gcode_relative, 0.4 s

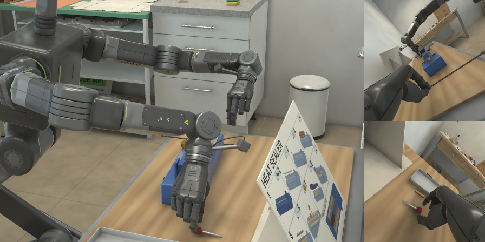R 573 -428 42, 0 0 -100, -13 -99 0, 17, tips 15 25 125, 15 69 125, 6 44 74, -10 40 66, -21 39 60. L 603 119 69, -6 -37 -93, 15 91 -38, 0, tips 13 -42 123, 23 -47 125, 6 -53 125, -10 -42 60, -22 -41 54. Base. Camera 736 -1506 753, -16 91 -39, 98 17 -1

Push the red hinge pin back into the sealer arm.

T1 G91 G1 X-0.1 Y0.0 Z-11.8 A0.0 B0.0 C0.0 S4.5
T1 M100 (thumb) 0.6 9.7 0.0
T1 M100 (index) 0.7 -7.8 -0.1
